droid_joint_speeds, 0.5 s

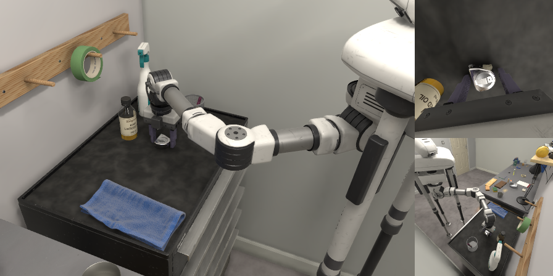R joints -76 89 87 83 91 93 51, 720 331 17, -1 -1 -100, -85 -53 1, 63. Torso joints 618. Camera -157 828 754, 64 -50 -58, -59 -81 5

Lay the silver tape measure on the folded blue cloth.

[0.00, 0.00, 0.00, 0.00, 0.00, 0.00, 0.00, 0.67, 0.000]
